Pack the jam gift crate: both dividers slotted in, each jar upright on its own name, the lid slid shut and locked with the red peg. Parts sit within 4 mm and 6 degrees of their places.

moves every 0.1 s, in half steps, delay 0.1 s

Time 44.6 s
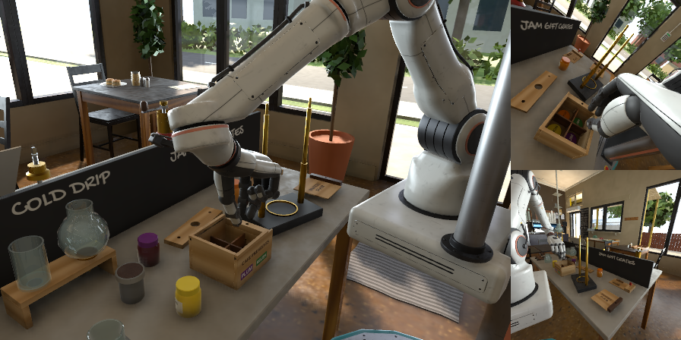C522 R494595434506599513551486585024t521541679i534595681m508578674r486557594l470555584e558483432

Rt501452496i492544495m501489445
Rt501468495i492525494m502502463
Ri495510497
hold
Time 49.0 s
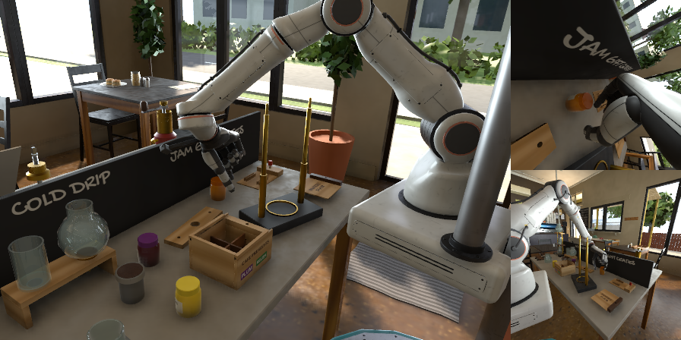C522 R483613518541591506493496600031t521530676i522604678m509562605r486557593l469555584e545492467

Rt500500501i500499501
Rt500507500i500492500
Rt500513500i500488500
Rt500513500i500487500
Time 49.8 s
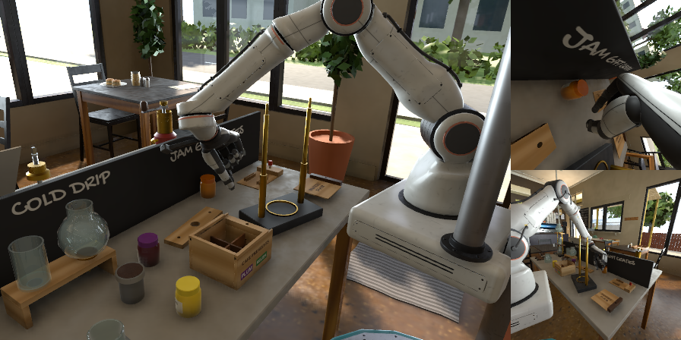C522 R483613518541591506493496600008t522545676i522586678m509562606r486557594l469555584e545492468

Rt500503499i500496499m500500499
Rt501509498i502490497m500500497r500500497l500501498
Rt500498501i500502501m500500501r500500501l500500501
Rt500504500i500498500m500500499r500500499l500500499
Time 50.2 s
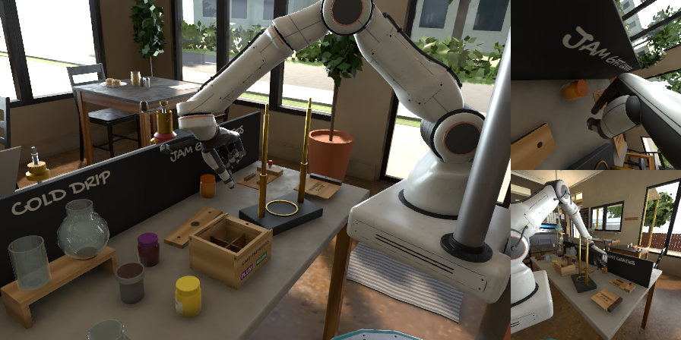C522 R483613518541591506493496600000t522551675i523579676m509562604r486557592l470556583e545492468

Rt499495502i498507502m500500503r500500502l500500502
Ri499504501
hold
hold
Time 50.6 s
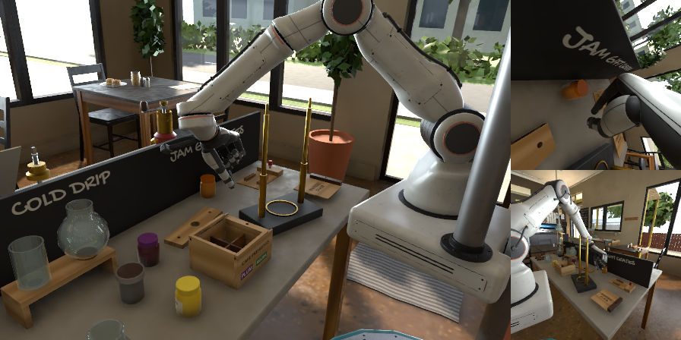C522 R483613518541591506493496600002t521549677i522584678m509562606r486557593l469556584e545492468

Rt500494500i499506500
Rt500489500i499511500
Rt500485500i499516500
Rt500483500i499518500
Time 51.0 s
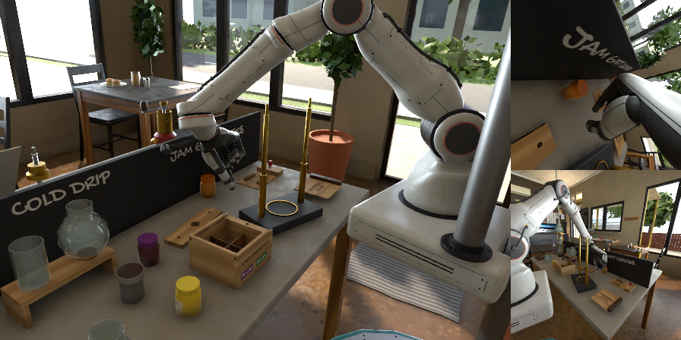C522 R483613518541591506493496600018t521538677i522594678m509562606r486557593l469556584e545492468

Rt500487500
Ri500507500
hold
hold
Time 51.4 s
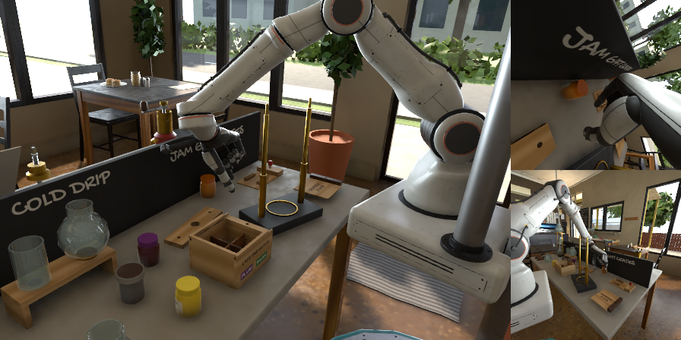C522 R483613518541591506493496600037t521525677i521607678m509562606r486557593l469556584e545492468

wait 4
R503478501
R502456499
R502438499
R504436498
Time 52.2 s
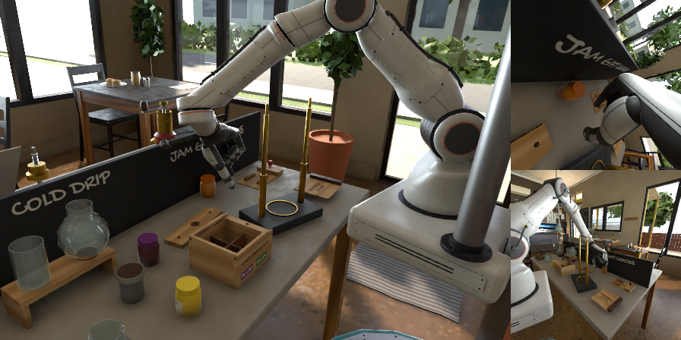C522 R483607518541591506493496600037t521525677i521607678m509562606r486557593l469556584e548488467

R503446501
R501464502
R503500501
R503526501
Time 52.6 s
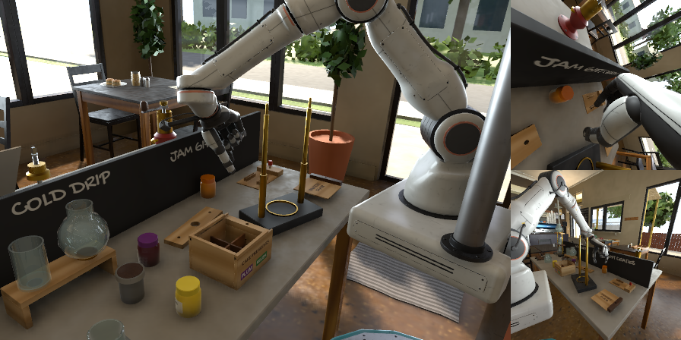C522 R483598518541591506493496600037t521525677i521607678m509562606r486557593l469556584e551485466

R504526500
R502508499
hold
hold
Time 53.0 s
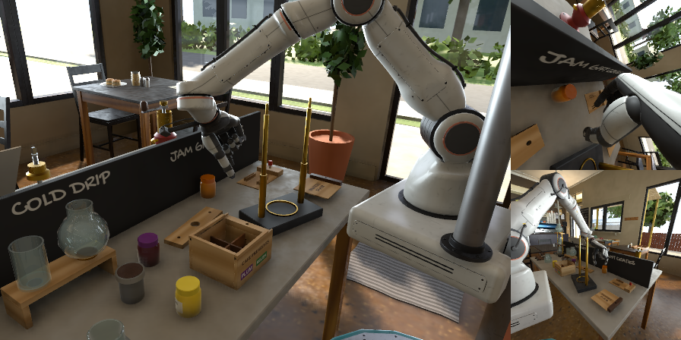C522 R483602518541591506493496600037t521525677i521607678m509562606r486557593l469556584e549487467

R503498501
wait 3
R507474496500488500500
R509446491500476500500
R511420487500464500500
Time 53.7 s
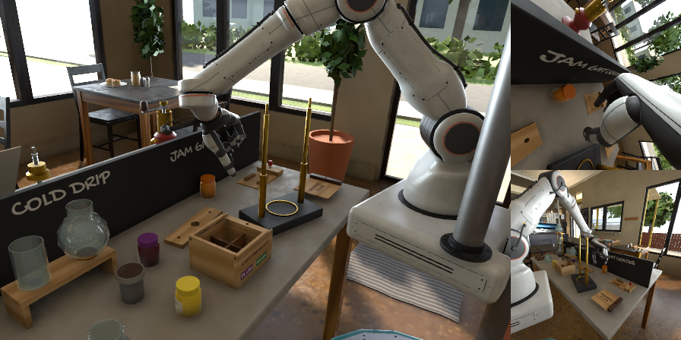C522 R483596517540591510484496599037t521525677i521607678m509562606r486557593l469556584e554482465

R513412486500456500500
R515404485498454501500
R516402484498452501500
R517404486500452500500
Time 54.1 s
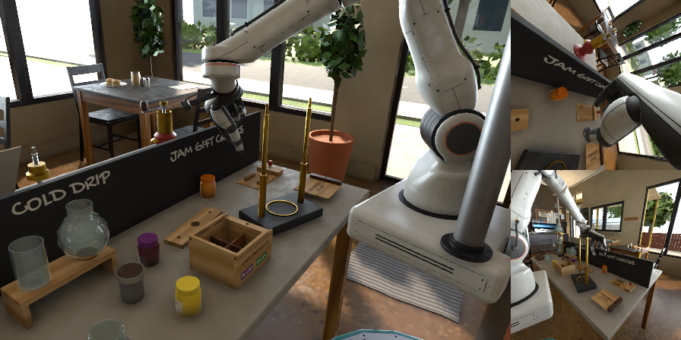C522 R485578515536591521455497589037t521525677i521607678m509562606r486557593l469556584e569472462

R516408487500452500500
R516416487500452500500
R517422489498452501500
R515430490498452501500
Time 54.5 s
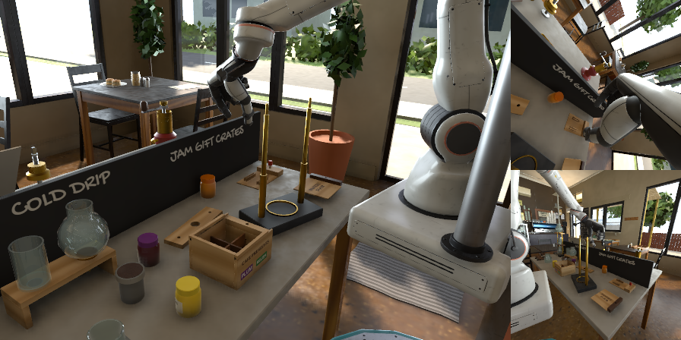C522 R488559513525591534425496566037t521525677i521607678m509562606r486557593l469556584e593464459

R512442493498452501500
R511454494497452499500
R512464496497452499500
R508478498498456501500
